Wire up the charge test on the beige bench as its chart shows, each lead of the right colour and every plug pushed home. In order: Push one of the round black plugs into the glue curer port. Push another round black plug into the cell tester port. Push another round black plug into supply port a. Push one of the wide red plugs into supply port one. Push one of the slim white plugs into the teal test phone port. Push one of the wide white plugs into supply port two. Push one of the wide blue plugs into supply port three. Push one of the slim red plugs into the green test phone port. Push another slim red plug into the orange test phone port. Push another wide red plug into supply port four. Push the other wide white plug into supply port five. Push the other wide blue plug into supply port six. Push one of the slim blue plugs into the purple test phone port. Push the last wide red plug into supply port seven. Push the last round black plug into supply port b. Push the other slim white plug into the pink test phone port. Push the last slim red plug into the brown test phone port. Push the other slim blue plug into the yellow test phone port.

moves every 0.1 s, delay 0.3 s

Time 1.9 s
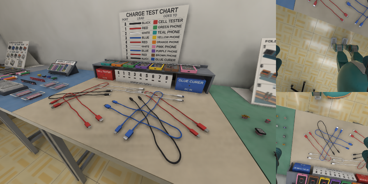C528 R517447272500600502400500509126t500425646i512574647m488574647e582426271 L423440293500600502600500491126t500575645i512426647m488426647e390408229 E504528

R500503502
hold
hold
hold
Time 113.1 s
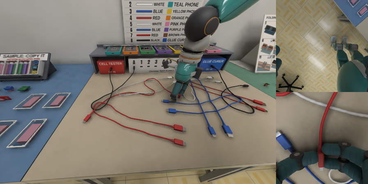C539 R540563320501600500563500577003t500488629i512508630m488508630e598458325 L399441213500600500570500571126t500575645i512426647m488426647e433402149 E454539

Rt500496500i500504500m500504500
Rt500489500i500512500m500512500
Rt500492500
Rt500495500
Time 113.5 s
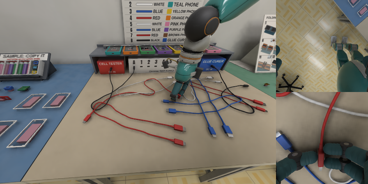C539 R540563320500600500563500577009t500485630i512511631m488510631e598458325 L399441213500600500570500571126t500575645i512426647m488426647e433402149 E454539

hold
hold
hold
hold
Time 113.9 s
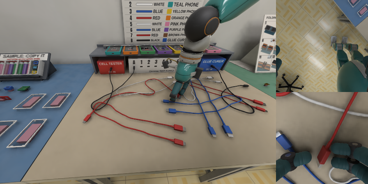C539 R540563320500600500563500577028t500477630i512521631m488521631e598458325 L399441213500600500570500571126t500575645i512426647m488426647e433402149 E454539

hold
R500499500
R500493500
R500486500t500502500
R501480499i500498500m500499500
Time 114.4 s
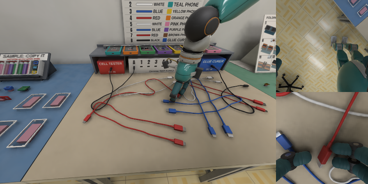C539 R540563320500600500563500577028t500477630i512522631m488522631e598458325 L399441213500600500570500571126t500575645i512426647m488426647e433402149 E454539

R501477499
R501479499
R501485499
R501493500
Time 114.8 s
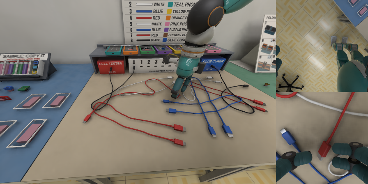C539 R540557320500600500563500578027t500478630i512522631m488522631e600454323 L399441213500600500570500571126t500575645i512426647m488426647e433402149 E454539

R500498500
hold
hold
hold
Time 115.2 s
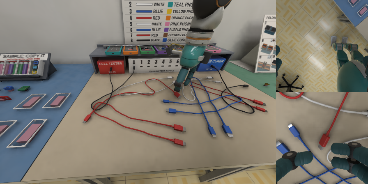C539 R540551320500600500563500577025t500478630i512520631m488521631e603450321 L399441213500600500570500571126t500575645i512426647m488426647e433402149 E454539

R502501502501505499500
R504502505502511498500
R506504508504516497500
R507506510504519496500t500499500i500501500
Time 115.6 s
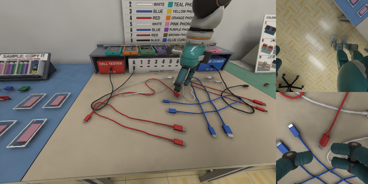C539 R540551319500600500563500577025t500478630i512520631m488521631e603450321 L399441213500600500570500571126t500575645i512426647m488426647e433402149 E454539

R506509509503518496500
R505513507503514497500
R503514503502507498500
R502512501
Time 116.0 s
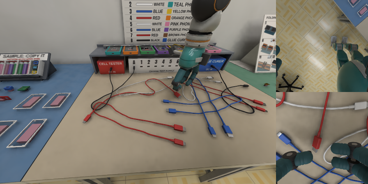C539 R543552322505600504579494562025t500478630i512520631m488521631e602452322 L399441213500600500570500571126t500575645i512426647m488426647e433402149 E454539

R502510501500500500500
R504509502e499500501
R505507502e498498501
R504504502e500498500
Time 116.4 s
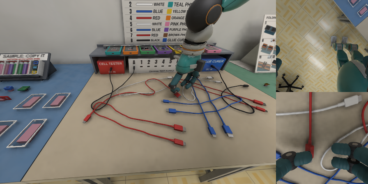C539 R544558324509599505585489551026t500478630i512521631m488521631e600455324 L399441213500600500570500571126t500575645i512426647m488426647e433402149 E454539

R502496500e503497498
R498485499500502501500t500501500i500499500
R493480494498506504500
R488479491497509506500
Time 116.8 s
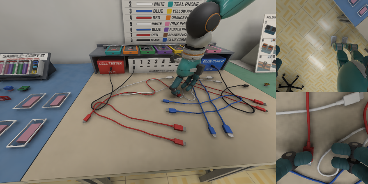C539 R546561325509599505585490551026t500478630i512521631m488521631e599455324 L399441213500600500570500571126t500575645i512426647m488426647e432402149 E454539

R489485492497509506500
R492490494497507504500
R495495497498504502500
hold
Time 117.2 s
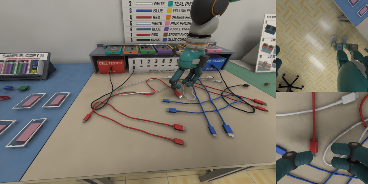C539 R543553323504600503590495544025t500478630i512520631m488521631e602450322 L399440213500600500570500571126t500575645i512426647m488426647e432402148 E454539

R500500500
hold
hold
hold
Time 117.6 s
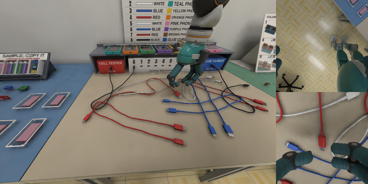C539 R541550321500600500593500538025t500479630i512520631m488521631e603449321 L399441213500600500570500571126t500575645i512426647m488426647e432402149 E454539

R498505502t500504500i500496500m500496500
R496510504t500505500i500495500m500495500
R495514505500501501500i500495500m500495500
R494516505t500503500i500496500m500496500
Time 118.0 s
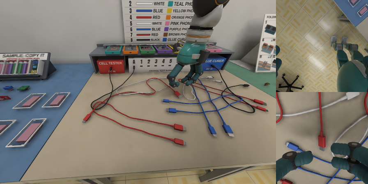C539 R541550321500600500593500538025t500479630i512520631m488521631e603449321 L399441213500600500570500571126t500575645i512426647m488426647e432402148 E454539

R496514503t500499500i500499500m500499500
R499510501t500504497i500496498m500496498
R500505500501500500500t500500499i500499499m500499499
Rt500504498i500496498m500496498
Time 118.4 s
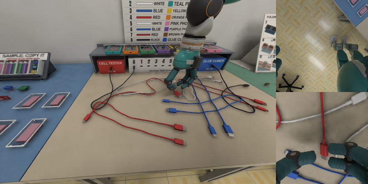C539 R539556323500600500593501537015t500483630i512515631m488516631e600453323 L399441213500600500570500571126t500575645i512426647m488426647e432402148 E454539

Rt500500501i500501501m500500501
Rt500501500i500499500m500499500
Rt500499502i500502502m500501502
Ri500501501m500501501
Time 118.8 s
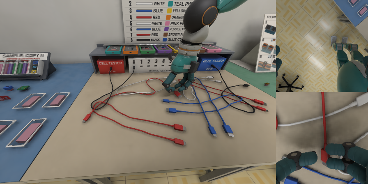C539 R539558324500600501593500537011t500485628i512513629m488513629e599455324 L399440213500600500570500571126t500575645i512426647m488426647e432402148 E454539

hold
R499502500
R499503500499500500500
R500504500
R501503500
R502503501
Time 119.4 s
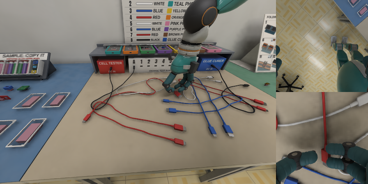C539 R538559324500600500593500537011t500485630i512513631m488513631e599455324 L399441213500600500570500571126t500575645i512426647m488426647e432402149 E454539

R502503501
R502503501
R503503501
R503503501
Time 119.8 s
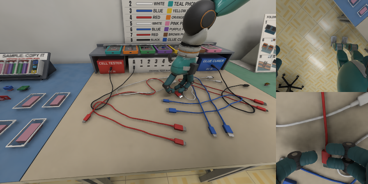C539 R539560324500600500593500537012t500485630i512513631m488514631e599456325 L399441213500600500570500571126t500575645i512426647m488426647e432402149 E454539

R503503501
R502503501
R501503501
hold
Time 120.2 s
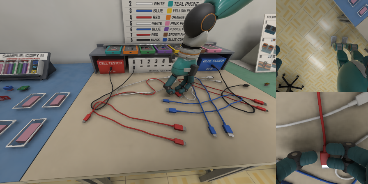C539 R540561324500600500593501537011t500485630i512513631m488514630e599456324 L399441213500600500570500571126t500575645i512426647m488426647e432402149 E454539

Rm500502502
hold
Rm500503503
hold
R501501501
R502502501m500504504
R502502501
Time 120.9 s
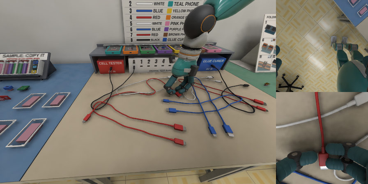C539 R540562324500600500593500537011t500485630i512513631m488512629e599456325 L399441213500600500570500571126t500575645i512426647m488426647e432402149 E454539

R502502501
Rm500505504
Rm500506505
hold
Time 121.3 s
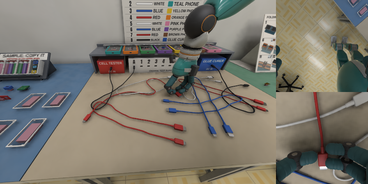C539 R541562325500600500593500537011t500485630i512513631m488512629e599456324 L399441213500600500570500571126t500575645i512426647m488426647e432402149 E454539

Rm500507505
hold
Rm500508505
R502503501t500499499i500502500m500510505
Rt500499500
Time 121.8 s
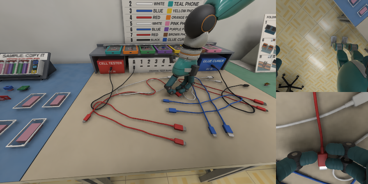C539 R541562325500600500593500537011t500485630i512513631m488512629e600456324 L399441213500600500570500571126t500575645i512426647m488426647e432402149 E454539

R502504500t500499500m500511506
R501505500
R500503500500500500500m500499500
R500503500
